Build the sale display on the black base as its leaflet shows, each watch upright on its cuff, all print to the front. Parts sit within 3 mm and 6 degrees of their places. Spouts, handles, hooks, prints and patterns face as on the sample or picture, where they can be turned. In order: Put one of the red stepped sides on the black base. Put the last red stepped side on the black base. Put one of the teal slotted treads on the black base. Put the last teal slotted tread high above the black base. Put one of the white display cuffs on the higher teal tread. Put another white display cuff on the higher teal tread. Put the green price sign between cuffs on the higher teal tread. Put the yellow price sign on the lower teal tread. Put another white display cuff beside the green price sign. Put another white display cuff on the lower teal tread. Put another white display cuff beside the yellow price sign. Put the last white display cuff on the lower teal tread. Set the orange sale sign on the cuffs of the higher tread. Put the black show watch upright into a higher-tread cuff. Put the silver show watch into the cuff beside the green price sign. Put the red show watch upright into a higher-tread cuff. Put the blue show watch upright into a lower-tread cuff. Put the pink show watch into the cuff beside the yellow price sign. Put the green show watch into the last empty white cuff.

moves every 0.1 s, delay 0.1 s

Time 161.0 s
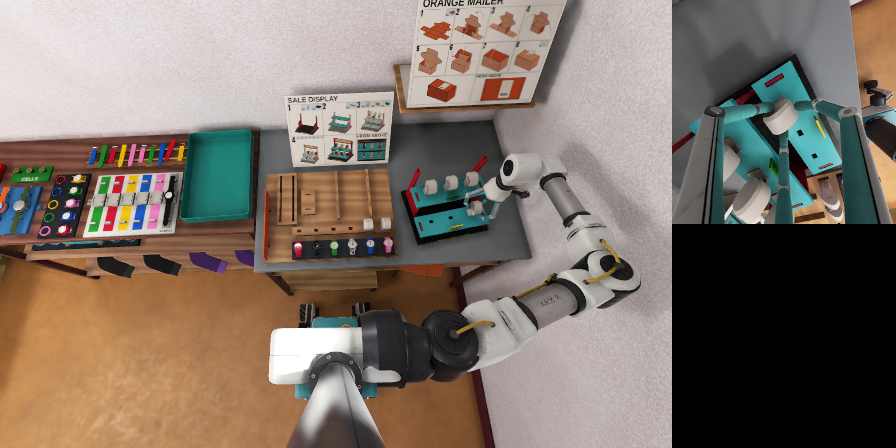C569 R632764366499600500425499434035t500477699i520512699m479512699e640663280

hold
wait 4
R499499498
R499500498501500500500
R500502498
R499503499i489492497m512491496
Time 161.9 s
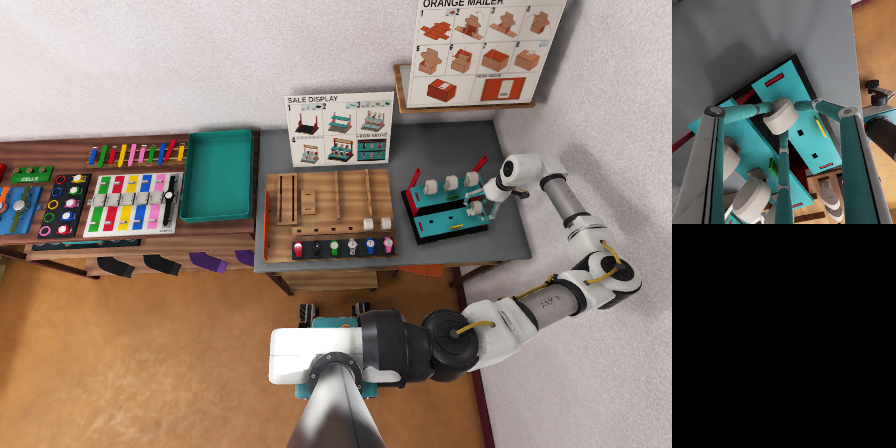C569 R632764366499600501425500434035t500477699i520512699m479512699e640663279

R499504499
R498504499
R499505499
R499505499
R499504499
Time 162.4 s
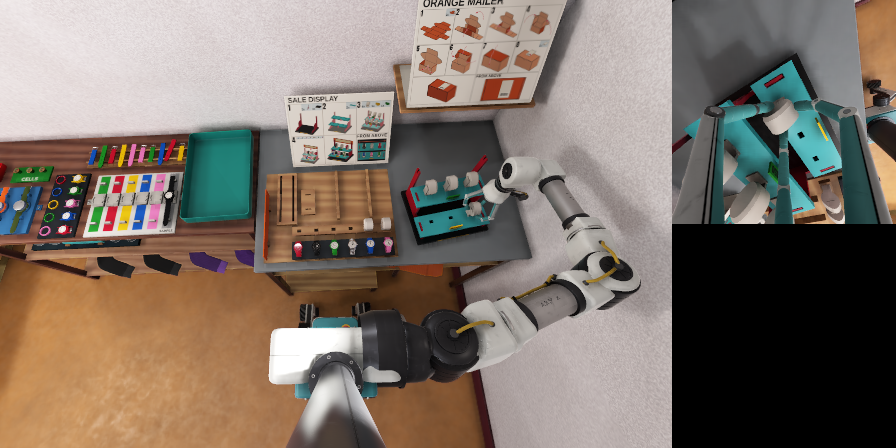C569 R632766366499600502425500434035t500476699i521511699m479512699e640664280

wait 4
Rt500505499i494496498m506496498
Rt500499500i500500501m500500501
Ri501500500m499500500
Rt500499500i501501500m499501500
Rt500498500i502501500m498501500
Rt500497500i502501500m498501500
Rt500497500i503502500m497501500
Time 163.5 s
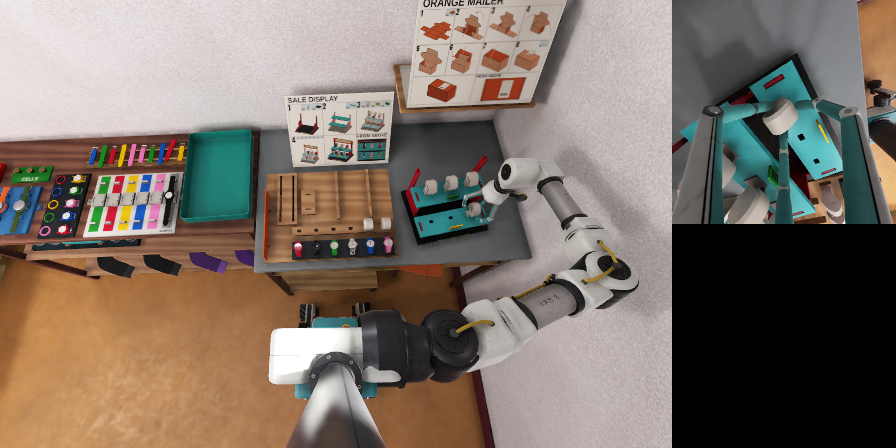C569 R632768366499600502425500434040t500473699i523513700m477513699e640664280

Rt500498500i503502500m498501500
Rt500498500m498501500
Rm499501500
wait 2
R499493498
R499487498
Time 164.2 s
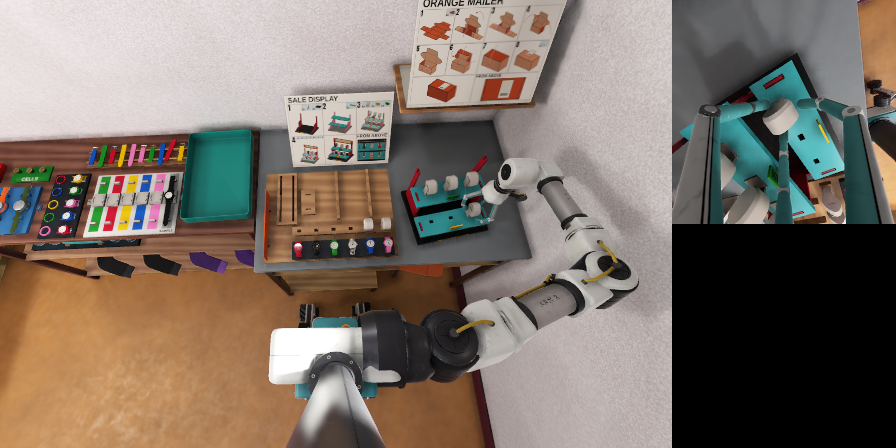C569 R632768366499600502425500434047t500470699i526515700m474515699e640664280

R499479498
R499475498500499500500t500497500i503502500m498502500
R496475499500497500500
R492477498500492500500
R485476497500485500500
